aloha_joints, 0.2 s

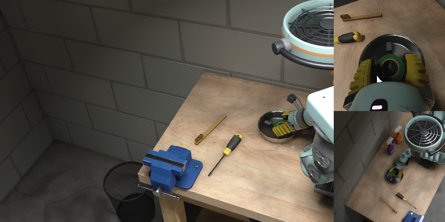R joints 80 13 26 5 90 -24 90, 130 -474 48, 46 -62 -64, -80 -60 -1, 57. Torso joints 717. Camera 775 609 1332, -15 -71 -68, -94 32 -12
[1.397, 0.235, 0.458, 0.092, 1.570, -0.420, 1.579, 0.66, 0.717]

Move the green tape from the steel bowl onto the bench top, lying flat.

[1.344, 0.200, 0.519, 0.135, 1.665, -0.428, 1.736, 0.51, 0.717]
